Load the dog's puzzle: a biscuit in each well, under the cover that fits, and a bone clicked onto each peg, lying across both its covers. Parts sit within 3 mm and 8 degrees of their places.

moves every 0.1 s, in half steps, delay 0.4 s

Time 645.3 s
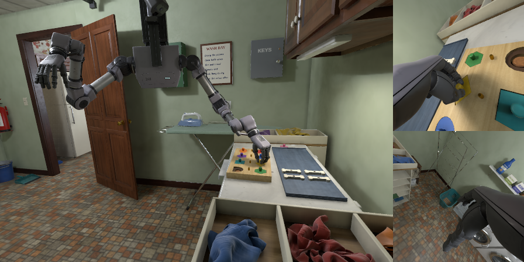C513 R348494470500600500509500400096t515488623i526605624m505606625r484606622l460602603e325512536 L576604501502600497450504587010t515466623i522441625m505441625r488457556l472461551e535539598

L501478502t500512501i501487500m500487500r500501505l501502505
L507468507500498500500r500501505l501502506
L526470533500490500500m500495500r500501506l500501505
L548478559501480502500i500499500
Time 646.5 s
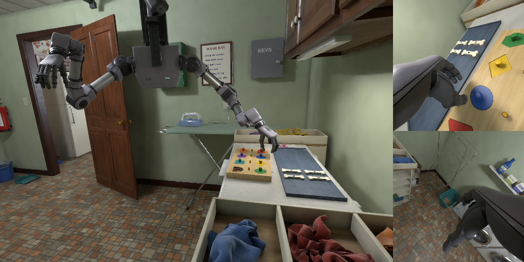C513 R348494470500600500509500400096t515488623i526605624m505606625r484606622l460602603e325512536 L598596529501600497426502567038t515480624i523427625m505426625r489460566l473463559e555517618

L579500599501466502500
L577500595502468499500
L574500595502468499500
L575502596503468501500
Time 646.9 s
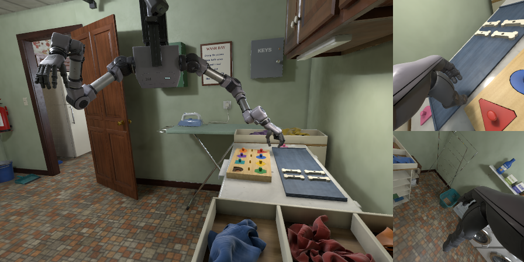C513 R348494470500600500509500400096t515488623i526605624m505606625r484606622l460602603e325512536 L616596550500600498412501547038t515480624i523427625m505426625r489460566l473463559e563501623

L575508592503470501500
L567516583500472500500
L546528559502480499500
L523536531502490499500
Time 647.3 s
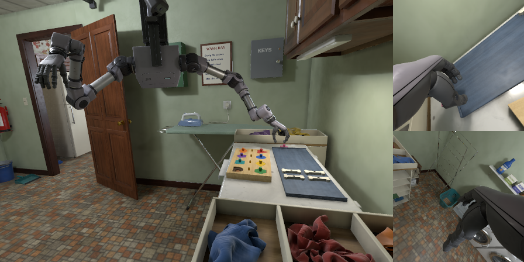C513 R348494470500600500509500400096t515488623i526605624m505606625r484606622l460602603e325512536 L633596572500600499403500524038t515480624i523427625m505426625r489460566l473463559e565496623

L507534510
L501522502
hold
L499504498
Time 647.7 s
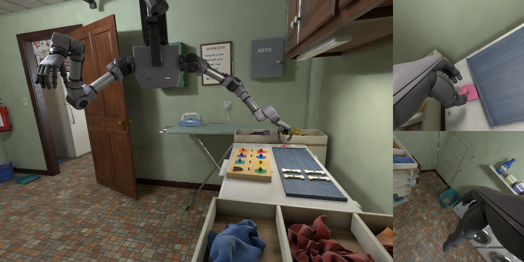C513 R348494470500600500509500400096t515488623i526605624m505606625r484606622l460602603e325512536 L644601585500600499400500509038t515480624i523427625m505426625r489460566l473463559e561506621

hold
hold
hold
L500504500t500498500i500501500m500501500
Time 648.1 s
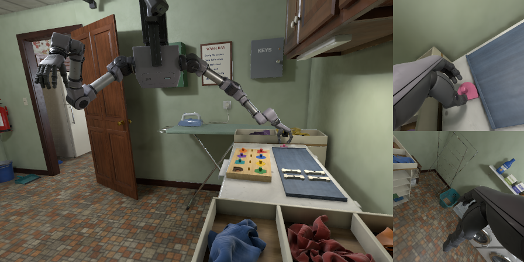C513 R348494470500600500509500400096t515488623i526605624m505606625r484606622l460602603e325512536 L644604585500600500400500509038t515480624i523427625m505426625r489460566l473463559e559510619

L498510501t500495500i500504500m500504500
L498516501t500492500i499508500m500508500
L500518500t500490500i499510500m500510500
L499518498500498500500t500489500i499511500m500511500
L500514500t501498500i500501500m500501500
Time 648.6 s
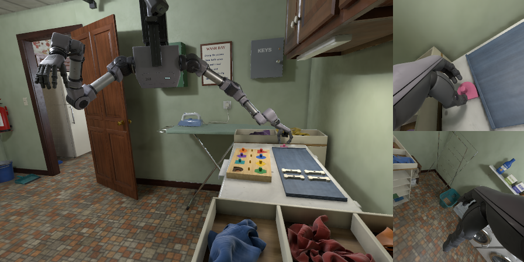C513 R348494470500600500509500400096t515488623i526605624m505606625r484606622l460602603e325512536 L644605585500600500400500509037t515479624i523427625m505427625r489460566l473463559e558511619

L500508500t501489497i500505498m500504498r500500498l500500499
Lt501500500i500502500m500501500r500500501l500500501
L498502501t500498501m500503501r500500501
Lt500499500i500499500m500500501r500500501l500500501
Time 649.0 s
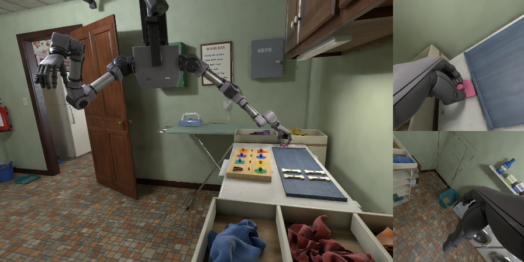C513 R348494470500600500509500400096t515488623i526605624m505606625r484606622l460602603e325512536 L643609585500600500400500508014t515468624i522438625m505438625r489460566l473463559e556516615

Lt501488496i500504498m500504498r500500498l500499498
L500500500t502478490i499509496m500509495r500500497l500500497
Lt502478490i499511496m500511494r500500497
L502496499t502478491i499513496m500513494r500500497l500500498
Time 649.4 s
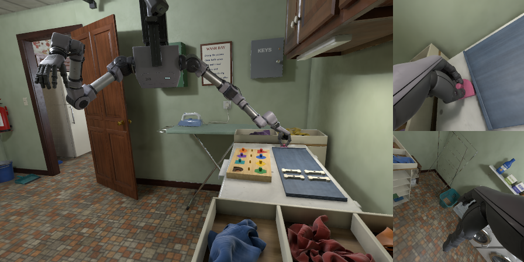C513 R348494470500600500509500400096t515488623i526605624m505606625r484606622l460602603e325512536 L643610585500600500400500508011t515466624i522440625m505439625r489460566l473463560e556516615

L502478499r500500497l500500498
L499458498t502479491r500500497l500500498
L485438484502502499500r500500497l500500498
L468424466
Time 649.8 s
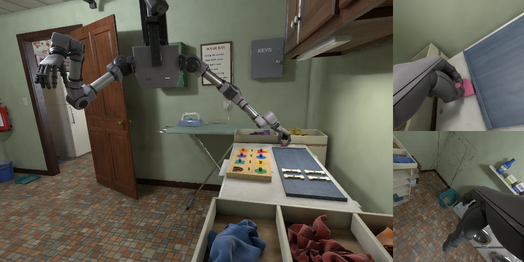C513 R348494470500600500509500400096t515488623i526605624m505606625r484606622l460602603e325512536 L643610585500600500400500508006t516461622i522440624m505439624r489460563l473463557e556516615

L444440444502500499500r500499497l500499498
L421470423501500497500
L405490410501502497500
L409498409501502497500r500499499l500499498
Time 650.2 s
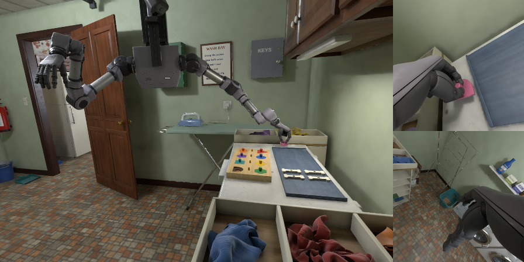C513 R348494470500600500509500400096t515488623i526605624m505606625r484606622l460602603e325512536 L641599583501600501400501508006t515462623i521441625m505440624r489460559l473462555e565497623

L406498404501502497500
L408500407502502496500
L407500406502502496500r500499499l500499499
L406502404502502496500
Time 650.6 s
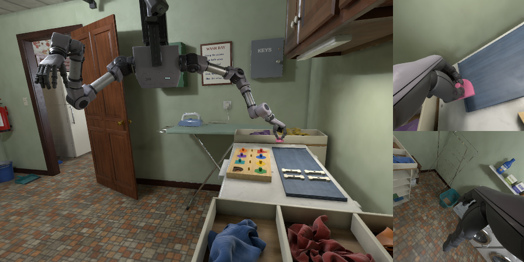C513 R348494470500600500509500400096t515488623i526605624m505606625r484606622l460602603e325512536 L624593566504600502401504509006t515462623i521441625m505440624r488459557l473462553e567492621

L410502406501502494500
L408502407501500494500
L406502408502500496500
L409502409502502496500
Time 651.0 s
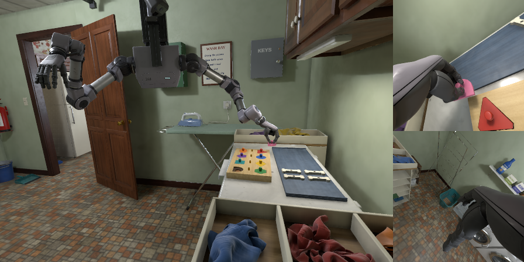C513 R348494470500600500509500400096t515488623i526605624m505606625r484606622l460602603e326512536 L603592546507600503401507510006t515462623i521441625m505440624r488458556l472460551e553518620

L407502406501502494500
L409502409501502494500
L407502406502502496500
L409500409502500496500
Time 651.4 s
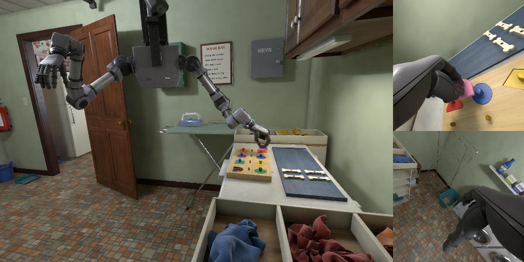C513 R348494470500600500509500400096t515488623i526605624m505606625r484606622l460602603e326512536 L583592525511599505401510511006t515462623i521441625m505440624r488457556l472460551e530541603

L412502410501500494500
L412508410501502494500
L424514425
L448522450501502497500
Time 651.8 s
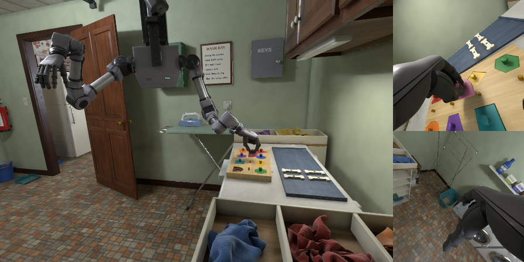C513 R348494470500600500509500400096t515488623i526605624m505606625r484606622l460602603e326512536 L563592505514599506402513512006t515462623i521441625m505440624r488457556l472460551e507549582

L474524474
L491520489
L500512500
hold
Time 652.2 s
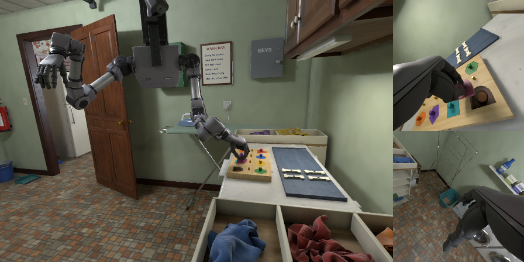C513 R348494470500600500509500400096t515488623i526605624m505606625r484606622l460602603e326512536 L545594487518598507402517513006t515462623i521441625m505440624r488457556l472460551e493546566

hold
hold
hold
L496506501498494489500
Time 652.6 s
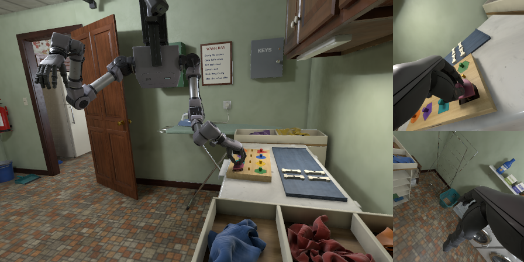C513 R348494470500600500509500400096t515488623i526605624m505606625r484606622l460602603e325512536 L543598485519598507403517514006t515462623i521441625m505440624r488457556l472460551e492546565

L493510500497492481500
L492512498
L497510499498498497500
L499508498
L497506499
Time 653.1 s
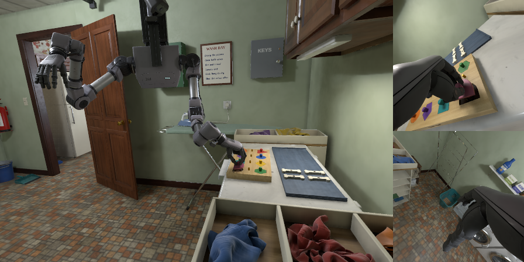C513 R348494470500600500509500400096t515488623i526605624m505606625r484606622l460602603e325512536 L543599485523597507403523511006t515462623i521441625m505440624r488457556l472460551e490546564

L495502496
L492502496498500504500
L495502496495500511500t503479491i499512495
L501506502492500517500
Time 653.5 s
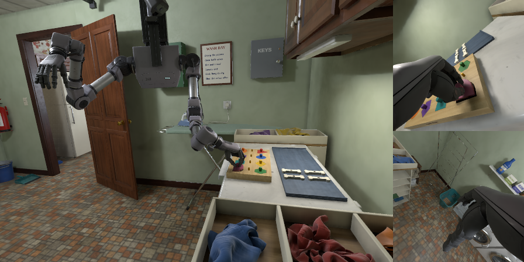C513 R348494470500600500509500400096t515488623i526605624m505606625r484606622l460602603e325512536 L542601485527596506404526509006t515462623i521441625m505440624r488457556l472460551e490545563

L505508504492500517500
L505508504493500514500
L505508504495500511500
L504508502496500505500
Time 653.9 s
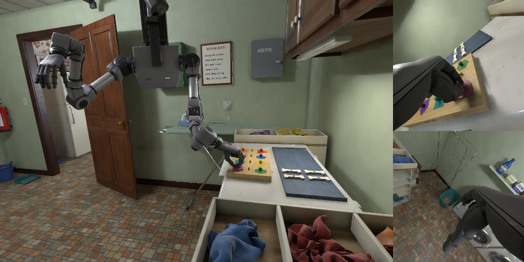C513 R348494470500600500509500400096t515488623i526605624m505606625r484606622l460602603e325512536 L541602484522598504403521509006t515462623i521442624m505439624r488457556l472460551e490546564

L503504501
hold
hold
L501504502t502489496i500506498m500507497
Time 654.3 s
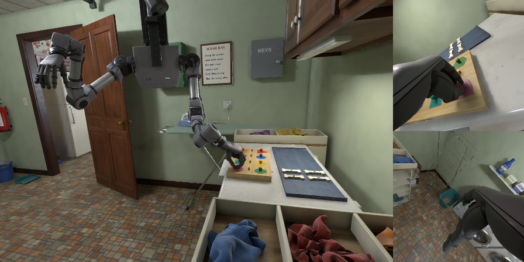C513 R348494470500600500509500400096t515488623i526605624m505606625r484606622l460602603e325512536 L542603485512599499401512508006t515462623i521442624m505440624r488457556l472460551e493547567

Lt499500500i500501500m500501500
Lt500501500i500499500m500499500
hold
Lt500501500i500499500m500499500
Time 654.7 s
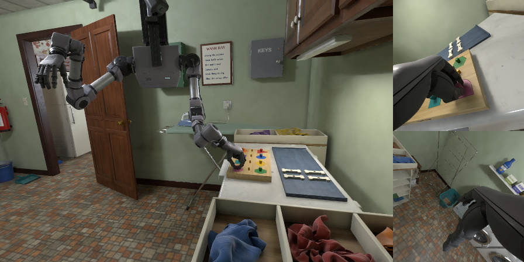C513 R348494470500600500509500400096t515488623i526605624m505606625r484606622l460602603e325512536 L542604485512599498401512508006t515462623i521442624m505440624r488457556l472460551e493547567

L500500500
L500498500t500506500i500495500m500495500r500500501
L500492500t500513501i501489500m500490500r500502505l500501504
L500480500t500514501i501489500m500490500r500501505l501503505
L501468502501502502500t500509501i501494500m500495500r500501505l501502506
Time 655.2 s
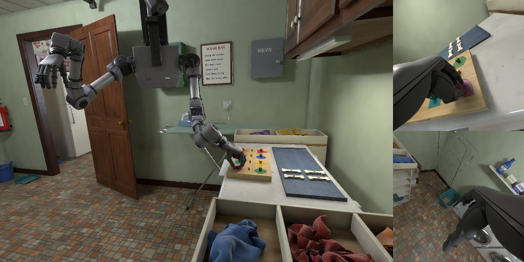C513 R348494470500600500509500400096t515488623i526605624m505606625r484606622l460602603e325512536 L542604485512599498401512508011t515464623i522439625m505437625r488457556l472460551e493547567

L507462507504516502500t500503500m500501500r500501505l500501505
L516460513504530502500m500502500r500501505
L522476519504542502500l500500502
L524490522505548504500r500500502l500500501
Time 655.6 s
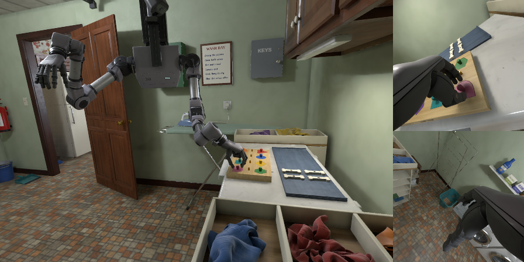C513 R348494470500600500509500400096t515488623i526605624m505606625r484606622l460602603e325512536 L542599485511599498401512508034t515477624i523429625m505427625r488459561l473462556e493547567

L519498518504538502500
L514498510503524501500
L505500504501512502500
hold
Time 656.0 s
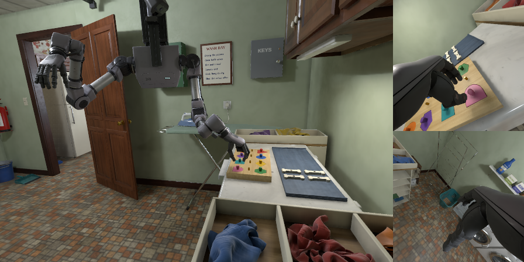C513 R348494470500600500509500400096t515488623i526605624m505606625r484606622l460602603e325512536 L546594489509600499408509537033t515477624i523429625m505429625r489460565l473462559e499549578

hold
hold
hold
B499505497
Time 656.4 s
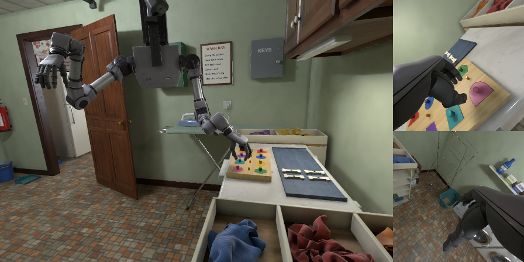C513 R348494470500600500509500400096t515488623i526605624m505606625r484606622l460602603e325512536 L548594490508600499413507548033t515477624i523429625m505429625r489460566l473462559e502549582

B496514492
B493525486
B491535481
B489543476
B487550472
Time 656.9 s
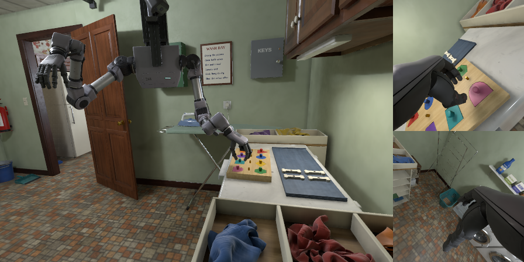C513 R349494471500600500508500400096t515488623i526605624m505606625r484606622l460602603e327512538 L549594490508600499413507549033t515477624i523429625m505429625r489460566l473462559e504549582

B486556469
B485561466
B485563464
B485563464
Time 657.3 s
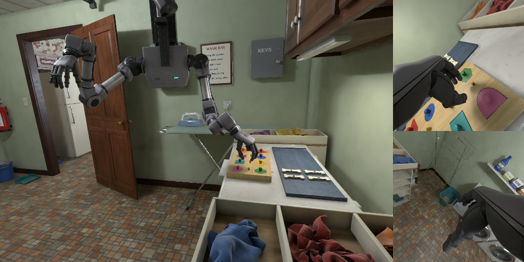C513 R358494484500600500501500400096t515488623i526605624m505606625r484606622l460602603e341512552 L559594488508600498417508555033t515477624i523429625m505429625r489460566l473462559e521549583

B484564463
B484562465
B486557468
B487551471
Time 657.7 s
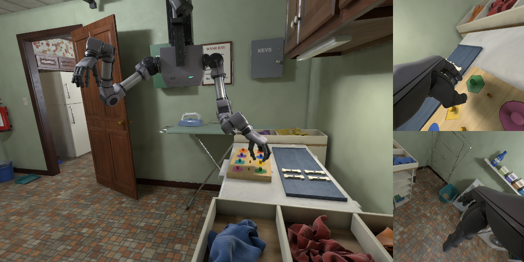C513 R373494501500600500490500401096t515488623i526605624m505606625r484606622l460602603e363512571 L573594484508600498423507563033t515477624i523429625m505429625r489460566l473462559e545549582

B489544475
L498500501 B491536480
B493526485
B495517490
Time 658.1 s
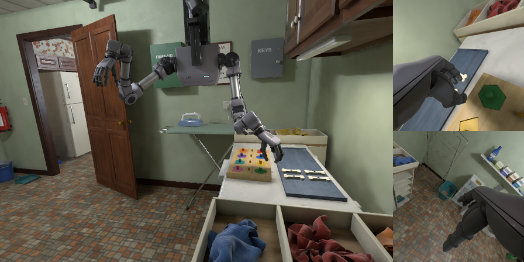C513 R389494516500600500480500402096t515488623i526605624m505606625r484606622l460602603e386512586 L586594478508600497430508571033t515477624i523429625m505429625r489460566l473462559e568549579

hold
hold
hold
hold
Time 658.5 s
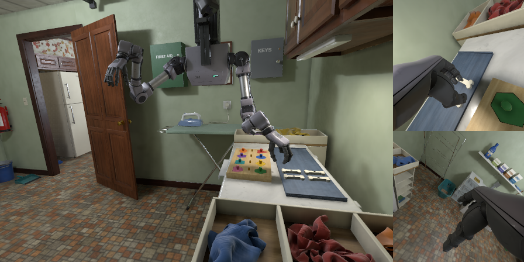C513 R397494523500600500475500403096t515488623i526605624m505606625r484606622l460602603e398512593 L592594475507600496433507574033t515477624i523429625m505429625r489460566l473462559e580549577

hold
hold
L507502503500510500500
L515506505503524501500
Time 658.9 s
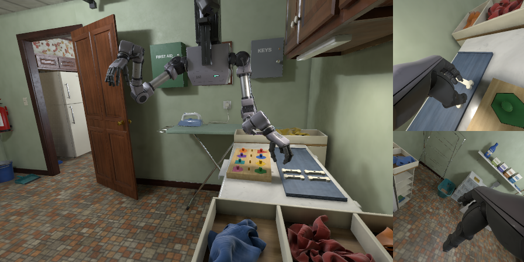C513 R397494523500600500475500403096t515488623i526605624m505606625r484606622l460602603e398512593 L592594475507600496433508574033t515477624i523429625m505429625r489460566l473462559e580549577

L527512511504544502500
L535514513505560504500
L542516516507568503500
L546518515505574504500
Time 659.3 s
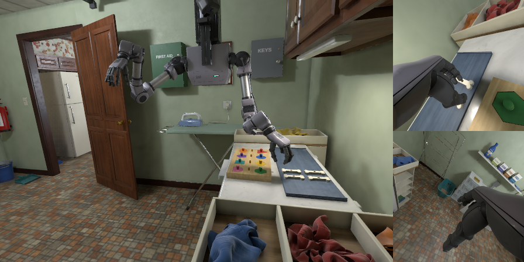C513 R397494523500600500475500403096t515488623i526605624m505606625r484606622l460602603e398512593 L593594476507600497440507580033t515477624i523429625m505429625r489460566l473462559e583549579

L542520516503570505500
L539522515503566505500
L529524512503550505500
L520524506502530503500
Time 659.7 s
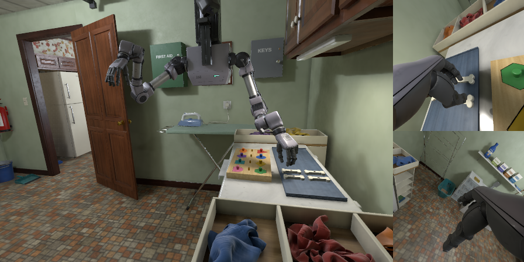C513 R397494523500600500475500403096t515488623i526605624m505606625r484606622l460602603e398512593 L602598479503600499486502599033t515477624i523429625m505429625r489460566l473462559e604545585

L509520503501514502500
L503514501
L500508500
hold
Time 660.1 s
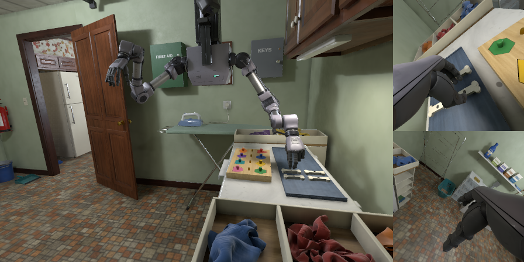C513 R397494523500600500475500403096t515488623i526605624m505606625r484606622l460602603e398512593 L608603482501600500524500597033t515477624i523429625m505429625r489460566l473462559e618538584

L500500500
hold
hold
L500508500500502500500
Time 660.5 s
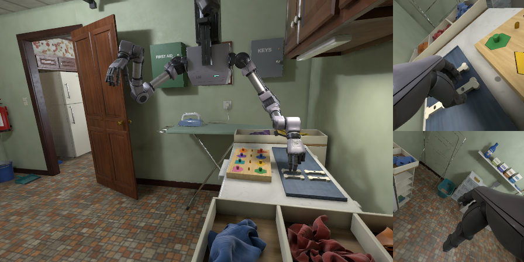C513 R397494523500600500475500403096t515488623i526605624m505606625r484606622l460602603e398512593 L609605482500600500526500597033t515477624i523429625m505429625r489460566l473462559e617538584

L500516500
L500518500498502501500
L500516500
L500514500
L500508500
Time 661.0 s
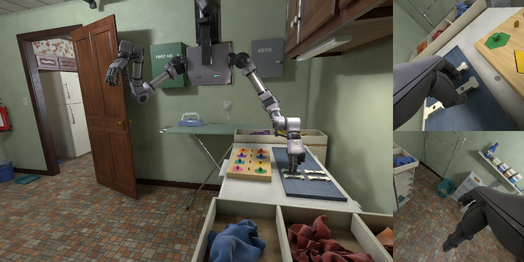C513 R397494523500600500475500403096t515488623i526605624m505606625r484606622l460602603e398512593 L609607482500600500527500596033t515477624i523429625m505429625r489460566l473462559e617538583

hold
hold
L500502500t500500501i500500501
Lm500501500
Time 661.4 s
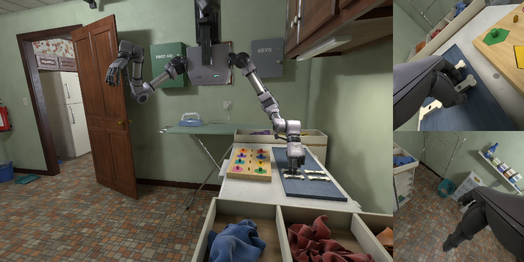C513 R397494523500600500475500403096t515488623i526605624m505606625r484606622l460602603e398512593 L609610482500600499527501596033t515477624i523429625m505429625r489460566l473462559e615539583

L500498500t500496500i500503500m500505500
L501496502t500495500i499506500
Lt500494500m500505500
Li500505500m500505500
Lt500496500i499506500m500505500
Lt500496500i499506500m500505500
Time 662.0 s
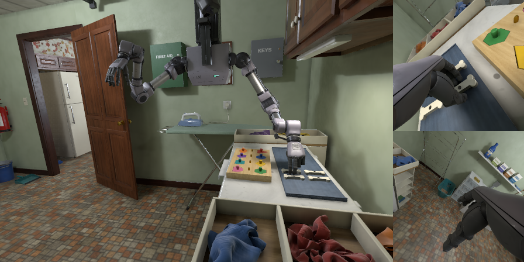C513 R397494523500600500475500403096t515488623i526605624m505606625r484606622l460602603e398512593 L609609482500600500527500596027t515475624i522432625m505433625r489460566l473462559e616539583

Lt500495500i499505500m500505500
Lt499500500m500505500
Lt501485495i499508497m500506497r500500499l500500499
Lt503469487i499515494m500512493r500500497l500500497
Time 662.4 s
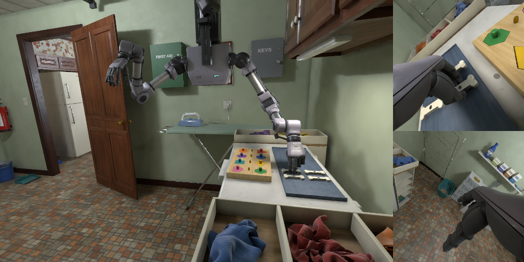C513 R397494523500600500475500403096t515488623i526605624m505606625r484606622l460602603e398512593 L609609482500600499527501596016t515470625i522438626m505439625r489460566l473462559e616539583

Lt506458479i498520491m500517490
L500496500t506461480r500500497
L498482501t506461480i498521491m500519490r500500497l500500498
L494464502l500500498
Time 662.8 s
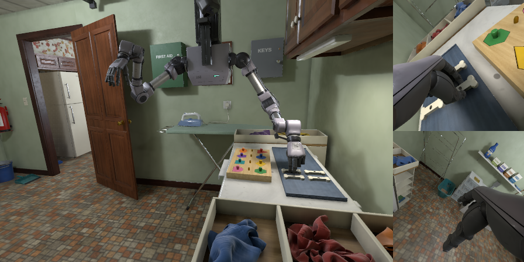C513 R397494523500600500475500403096t515488623i526605624m505606625r484606622l460602603e398512593 L609609482500600499527501596013t515468624i522441625m505441625r489460565l473462558e616539583

L474448512500502500500r500500497l500500498
L448440527r500499497l500499498
L422456542500504500500
L402478548498506501500i498522490r500499497l500499498
